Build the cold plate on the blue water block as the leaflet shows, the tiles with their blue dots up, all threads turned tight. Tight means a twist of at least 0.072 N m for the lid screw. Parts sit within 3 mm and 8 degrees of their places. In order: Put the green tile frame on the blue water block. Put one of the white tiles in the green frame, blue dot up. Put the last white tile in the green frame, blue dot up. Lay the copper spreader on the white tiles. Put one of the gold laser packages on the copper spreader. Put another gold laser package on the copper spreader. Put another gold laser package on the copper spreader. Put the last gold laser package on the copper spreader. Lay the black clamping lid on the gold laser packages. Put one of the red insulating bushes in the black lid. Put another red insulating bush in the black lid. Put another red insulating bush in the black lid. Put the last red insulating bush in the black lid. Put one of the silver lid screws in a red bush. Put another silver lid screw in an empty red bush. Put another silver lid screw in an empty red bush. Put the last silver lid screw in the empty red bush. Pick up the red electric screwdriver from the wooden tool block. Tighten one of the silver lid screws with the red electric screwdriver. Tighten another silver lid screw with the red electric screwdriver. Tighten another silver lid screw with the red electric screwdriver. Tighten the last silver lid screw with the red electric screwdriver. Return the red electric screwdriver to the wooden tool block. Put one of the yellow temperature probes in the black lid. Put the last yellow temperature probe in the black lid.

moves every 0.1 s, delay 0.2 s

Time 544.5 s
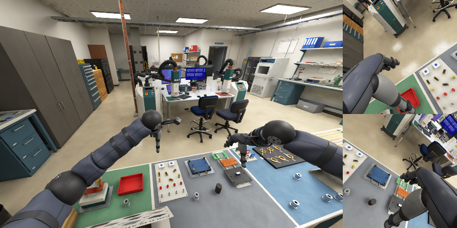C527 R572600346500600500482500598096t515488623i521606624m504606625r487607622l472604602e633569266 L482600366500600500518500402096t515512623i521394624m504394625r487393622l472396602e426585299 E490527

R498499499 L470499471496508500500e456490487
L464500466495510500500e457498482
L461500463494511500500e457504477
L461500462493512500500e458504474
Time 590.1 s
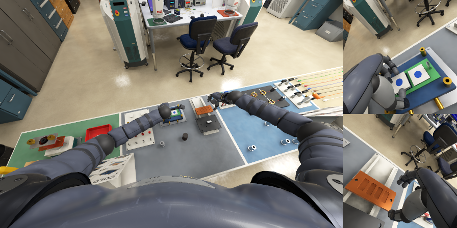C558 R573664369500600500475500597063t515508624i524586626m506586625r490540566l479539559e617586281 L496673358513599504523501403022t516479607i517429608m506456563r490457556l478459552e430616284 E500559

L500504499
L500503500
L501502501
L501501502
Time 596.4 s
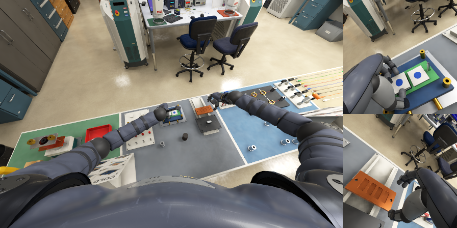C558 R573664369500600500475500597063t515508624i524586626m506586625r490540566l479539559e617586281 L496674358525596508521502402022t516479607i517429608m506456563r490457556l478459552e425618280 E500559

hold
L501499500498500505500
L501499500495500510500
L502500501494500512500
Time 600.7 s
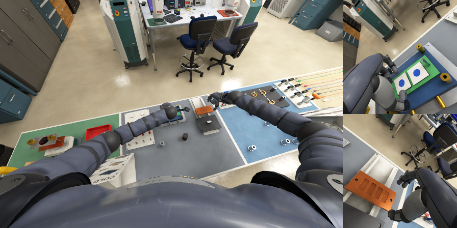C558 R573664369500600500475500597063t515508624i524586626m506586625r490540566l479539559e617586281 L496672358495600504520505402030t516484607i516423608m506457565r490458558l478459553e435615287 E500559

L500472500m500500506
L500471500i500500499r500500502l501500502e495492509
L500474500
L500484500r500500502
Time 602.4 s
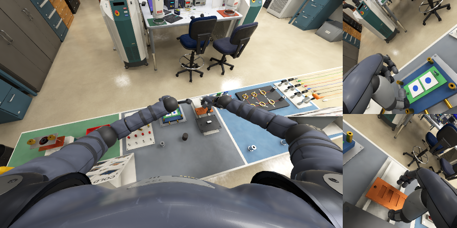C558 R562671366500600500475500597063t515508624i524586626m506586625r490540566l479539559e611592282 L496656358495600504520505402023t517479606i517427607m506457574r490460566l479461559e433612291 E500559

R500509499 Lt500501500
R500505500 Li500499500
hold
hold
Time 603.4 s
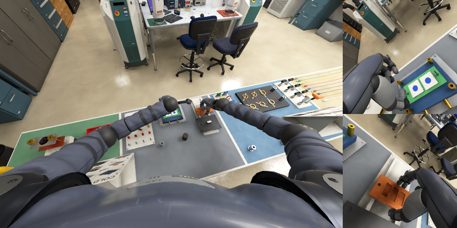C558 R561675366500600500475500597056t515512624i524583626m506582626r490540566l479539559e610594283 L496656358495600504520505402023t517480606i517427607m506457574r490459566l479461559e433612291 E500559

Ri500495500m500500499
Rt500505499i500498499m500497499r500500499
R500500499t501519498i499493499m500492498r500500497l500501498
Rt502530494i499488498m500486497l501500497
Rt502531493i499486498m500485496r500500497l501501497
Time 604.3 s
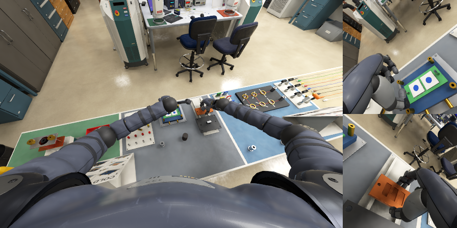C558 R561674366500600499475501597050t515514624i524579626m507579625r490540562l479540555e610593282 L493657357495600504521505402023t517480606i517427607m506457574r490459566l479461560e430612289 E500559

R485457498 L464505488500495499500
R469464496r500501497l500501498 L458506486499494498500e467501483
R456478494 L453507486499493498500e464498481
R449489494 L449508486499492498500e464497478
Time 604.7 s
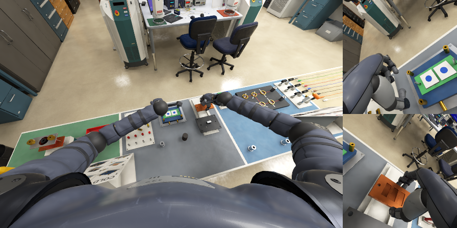C558 R555659365500600500476500597050t515514624i524579626m506579625r491540559l479540553e612590283 L478659353496600503527504404023t517480606i517427607m506457574r490459566l479461560e418613283 E500559

R447496493r499501499l500501498 L449509485499491499500e465495477
R448498492500499500500 L451507485499491499500
R452497493e471512514 L456507486499493499500
R455498493r500501499e471510513 L461507487499494499500
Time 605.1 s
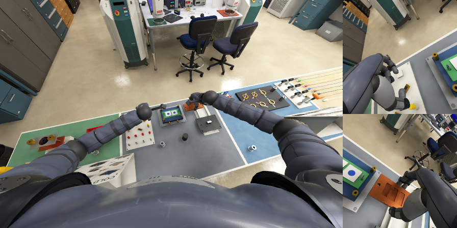C558 R533657362500600500475500597050t515514624i524579626m506579625r490541557l478542551e602596289 L457662346498600501539502408023t517480606i517427607m506457574r490459566l479461560e403611273 E500559

R458498494e472509512 L466507489499495499500
R462498494e474508510 L471509491499496499500
R466498495e476507508 L480512493500497499500
R470500495e477506506 L489513496
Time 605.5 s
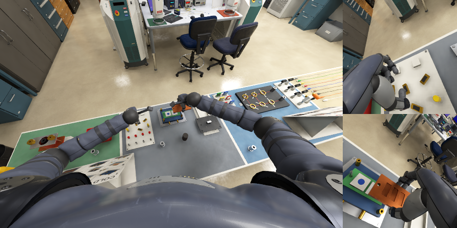C558 R514657360500600500475500597050t515514624i524579626m506579625r490542556l478542551e590600294 L442666342500600500546500411023t517480606i517427607m506457574r490459566l479461560e393607265 E500559

R476502496e480505504 L496511498
R480504497e483505503
R487507498e488504501
R493508498e493504499
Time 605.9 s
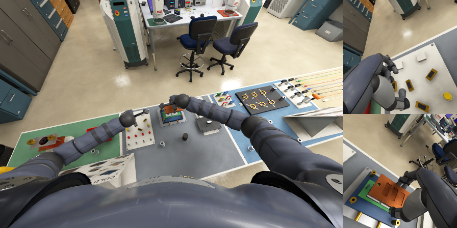C558 R503659359500600500475500597050t516514625i524579626m506579625r490542556l478542551e580602296 L439670341500600500547500412023t517480606i517427607m506457574r490459566l479461560e392608263 E500559

R498506499e497502499
Re500501500
hold
hold
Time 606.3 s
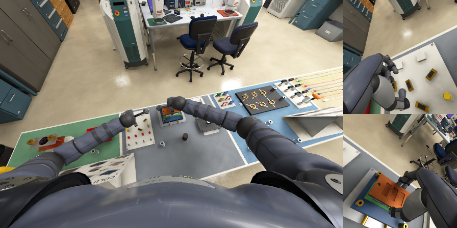C558 R501662358500600500475500597050t516514625i524579626m506579625r490542556l478542551e578604296 L439670341500600500547500412023t517480606i517427607m506457574r490459566l479461560e392608263 E500559

Rt501531492r500501500
hold
hold
hold
L500499499
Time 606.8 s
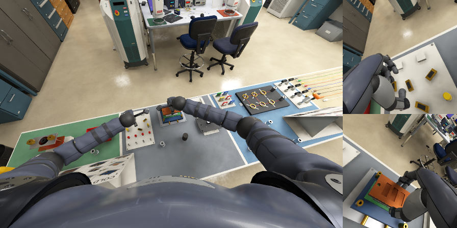C558 R501662358500600500475500597050t515514624i524579626m506579625r490543556l478542551e578604296 L439670341500600500547500412023t517480606i517427607m506457574r490459566l479461560e392608263 E500559

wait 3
R500500500 L500500499
R500502500501500500500
R499503499
R499502499
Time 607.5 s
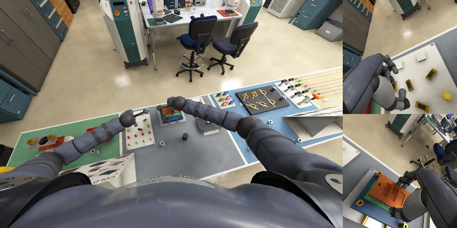C558 R501663359500600500475500597050t515514624i524579626m506579625r490543556l478542551e578604296 L439670341500600500547500412023t517480606i517427607m506457574r490459566l479461560e392608263 E500559

R500502499
R500504499
R500506499
R500508500
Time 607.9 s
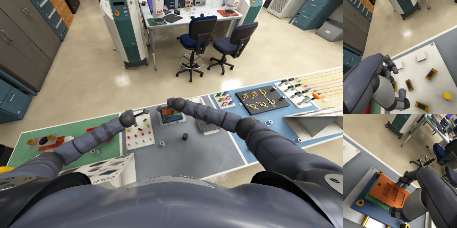C558 R501665359500600501475499597050t515514624i524579626m506579625r490543556l478542551e578605295 L439670341500600500547500412023t517480606i517427607m506457574r490459566l479461560e392608263 E500559

R500508500
R500508499
R500506499
R500503500
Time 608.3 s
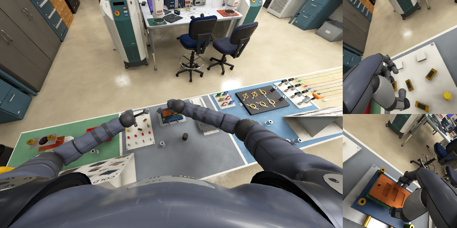C558 R501669359500600500475500597050t515514624i524579626m506579625r490543556l478542551e576606294 L439670341500600500547500412023t517480606i517427607m506457574r490459566l479461560e392608263 E500559

R500501500
R500500499
hold
hold
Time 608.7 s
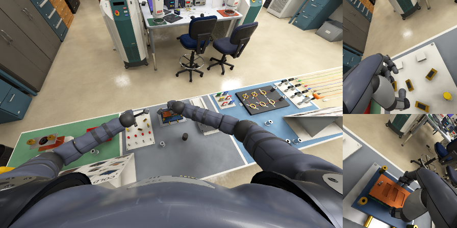C558 R501671359500600501475499597050t515514624i524579626m506579625r490543556l478542551e576607294 L439670341500600500547500412023t517480606i517427607m506457574r490459566l479461560e392607263 E500559

R500500499t501516498i499492499m500492498
Rt501500500i500499500m500499500
R500499499t500499500i500502500m500501500
R500498499t500498500i500503500m500503500
Rt500497500i500504500m500504500
R500497500t500493500i500507500m500507500r500499502l500499501
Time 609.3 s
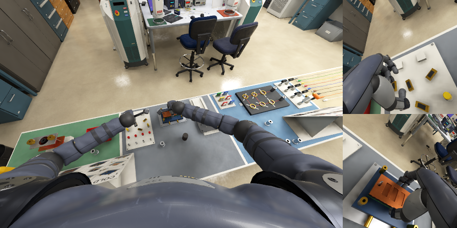C558 R501671359500600501475499597054t515512624i524581626m506581626r490543556l478542551e576607294 L439670341500600500547500412023t517480606i517427607m506457574r490459566l479461560e392608264 E500559

R501493500t500495500i500504500m500504500r500500504l500498505
R501487500t500497500i500501500r500499504l500499504e504494504
R501482500t500501500m500499500r500498507l501498504e505492506
R500477500t500501500l501499504e506492506
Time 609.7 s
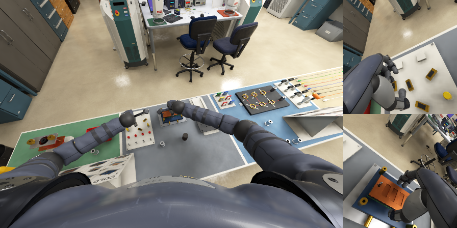C558 R501669359500600501475499597065t515507624i524587626m506587626r490542559l478540553e577606295 L439670341500600500547500412023t517480606i517427607m506457574r490459566l479461560e392607264 E500559

R500474500l501499504e505492506
R500474500r500500502l500500503e505491506
R500483500
Rr500500501l500500501
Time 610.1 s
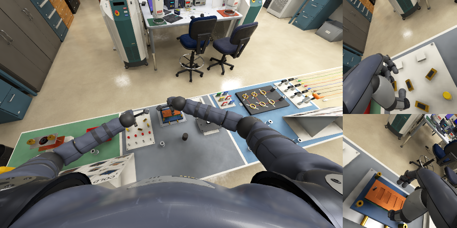C558 R501659359500600501475499597063t515507624i524586626m506586626r490540565l479539558e579602297 L439670341500600500547500412023t517480606i517427607m506457574r490459566l479461560e392608264 E500559

hold
hold
Rt500509500i500493500m500491500 L500506500
Rt500503500i499500500m500498500 L500513500
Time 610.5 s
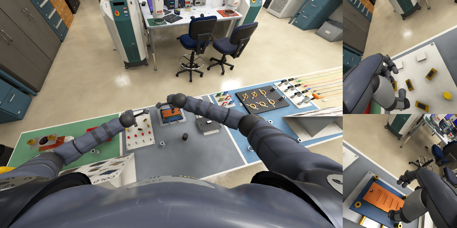C558 R501656359500600501475499597063t515507624i524586626m506586626r490540566l479539559e579602298 L439670341500600500547500412023t517480606i517427607m506457574r490459566l479461560e392608264 E500559

Rt501513500i499495500m500494499r500500499l500500499 L501516500
Rt500504500i500495500m500495500r499500500l500500501 L501516500
Ri500496500 L501515500500501500500
Rt500501500i501495500m500496500r500500501l500500501 L500513500
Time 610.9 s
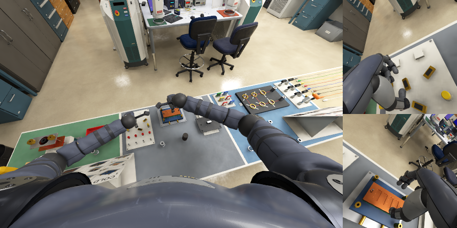C558 R501656359500600501475499597048t515517624i523581626m506579625r490540565l479539559e579602298 L439676341500600500547500412023t517480606i517427607m506457574r490459566l479461560e394610263 E500559

Rt500509499i500496499m500496499r500500499l500500499 L500510500
Rt501520496i499490498m500492497r500500497l501500497 L500508500
Rt500502500i500497500m500498500r501500500l501500500
Rt500494501i500501501m500502501r500500501
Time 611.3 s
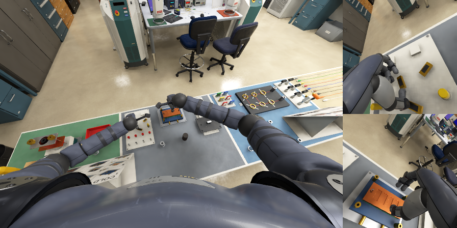C558 R501656359500600501475499597033t515525624i523574625m506573624r490540565l478539559e579602298 L439681341500600500547500412023t517480606i517427607m506457574r490459566l479461560e396611263 E500559

Ri501504501
hold
Rt500504500i500495500m500495500 Lt500496500i500504500
Rt500506500 Lt500495500i500505500
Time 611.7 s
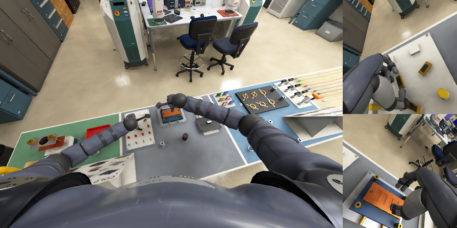C558 R501656359500600501475499597040t515520624i524575626m506575625r490540566l479539560e579602298 L439682341500600500547500412023t517480606i517427607m506457574r490459566l479461560e396611263 E500559

Ri500494500m500495500
Rt500501500i500498500m500499500 Li501505500
Rt500505499i500496499m500497499r500500499l500500499 Lt500498500i500504500
Rt500502500i500498500m500497500r500500501l499500500
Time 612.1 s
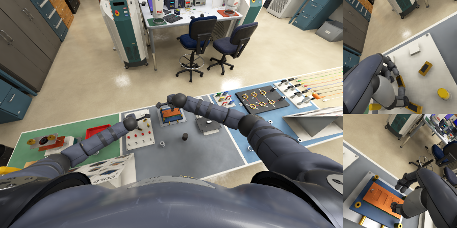C558 R501656359500600501475499597029t515525624i524569626m506569625r490540566l479539560e579602298 L439682341500600500547500412016t517475606i517432608m506457574r490459566l479461560e396611263 E500559

Rt500504499i500497499m500498499r500500499l500500499 Lt501500500i500501500
Rt500508498i499495499m500496499r500500498l500501498 Lt500499499i500503499r500500499
Rt499500500i500499500m500499500r500500501l501500500 Lt500496498i501506497m500500497r500500497l500500497
Ri500501501m500500501r500500501 Lt500493498i501507497l501500497
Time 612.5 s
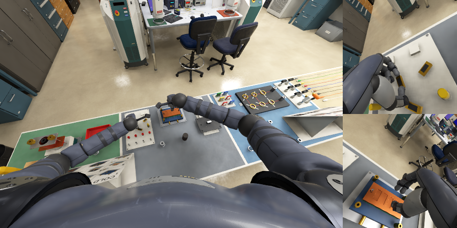C558 R501656359500600501475499597021t515530624i524565625m506566624r490540565l478539559e579602298 L439681341500600500547500412015t517475606i517434608m506457574r490459566l479461560e396611263 E500559

R501499499 Lm500500497r500500497
R507496498 Lt501492497i502509496m500500497r500500497l501499498
R514494498 L500499500m500500497l501499498
R523495496 L500498500m500500497r500500497l500500498
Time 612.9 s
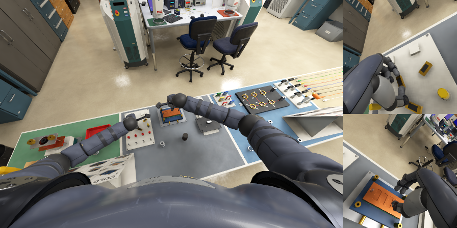C558 R502655358500600501475499597023t515528624i524566626m506566625r490540566l479539559e581601298 L439681341500600500547500412014t517474607i517434608m506457570r490460562l479461556e396611263 E500559

R531498494500501500500 L501497500t500493497m500500497r500500497l500500498
R539499492 L501494500
R544500491 L501488500m500500497r500499497l500499498
R548500491e540487481 L501474500499501501500e492491505
